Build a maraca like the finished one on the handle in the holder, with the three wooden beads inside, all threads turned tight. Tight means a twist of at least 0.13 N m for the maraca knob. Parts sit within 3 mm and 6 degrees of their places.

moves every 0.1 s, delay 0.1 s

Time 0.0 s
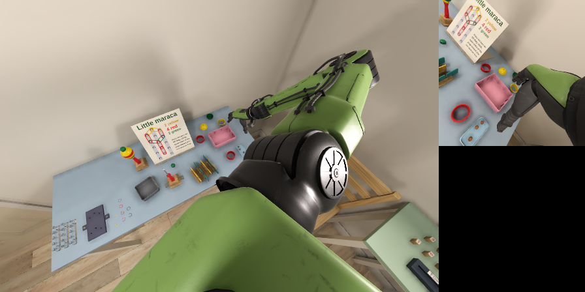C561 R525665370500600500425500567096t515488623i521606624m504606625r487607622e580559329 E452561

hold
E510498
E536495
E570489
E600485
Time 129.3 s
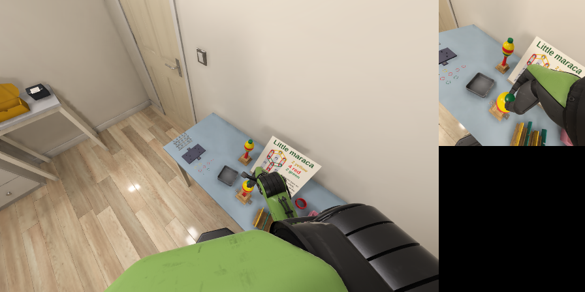C555 R535663309459591508560520577009t515529624i515563625m507544564r490542557e568629217 E488555

hold
Rt503511497i502490497r500501499
R499500501500500500500t502507499i501494499
hold
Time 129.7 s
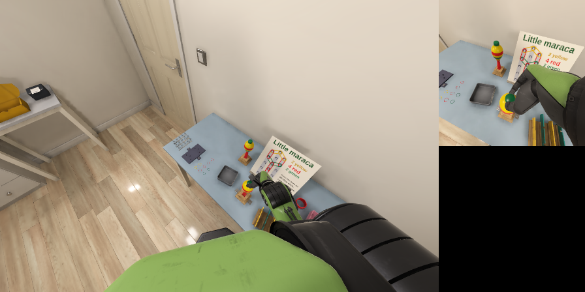C555 R535663308456589512563521575010t515529624i515563625m507545563r490543556e569628215 E488555

Rm500500501r500500501
hold
Rt501506498i501494498
R499500501498498497500t500503499i500497499
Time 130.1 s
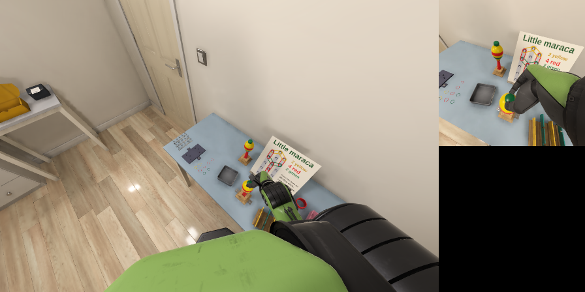C555 R535663309456589513563521575011t515529624i515564626m507544564r490543557e569628215 E488555

R498500501495494494500t500499500i500501500m500500499r500500499
R496500503491482486500t500498500i500502500
R495499505488467478500t500497500i500503500
R494499505489455475500t500496500i500504500
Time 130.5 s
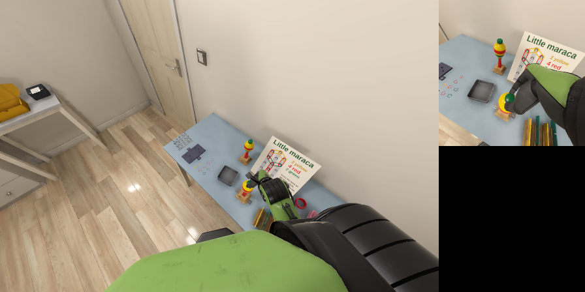C555 R535663309468595498552520583014t515527624i515566626m507544563r490543556e563632224 E488555

R493499504492447475500i500504500m500500501r500500501
R493500500497443477500t500499500m500499506r500498505
R494500498501442478500i500501500r500499505
R495501495506443478500m499500506r500499505
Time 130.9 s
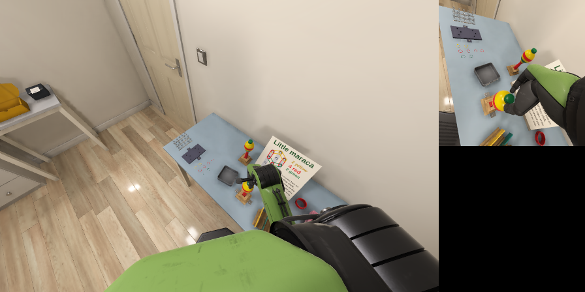C555 R534663309517597483479520596018t515524624i515570626m507543568r490542560e554635229 E488555

R495501494511444478500m499500506r500499505
R496502493517447478500m500500502r500499505
R497502492522453478500t500503500i500497500m500500503
R498502493520466482500t500505500i500494500
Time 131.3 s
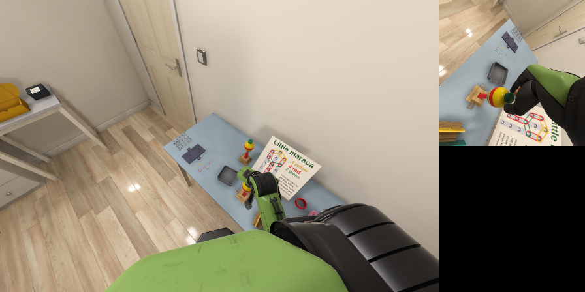C555 R534663308545585528424519562017t515525624i515570626m506543572r490541565e550632214 E488555

R499501495515480488500t500505500
R499501500505494496500t500505500i500494500
R500500503494506504500t500500499i500498500
R501498507484523513500t501505499i501493498
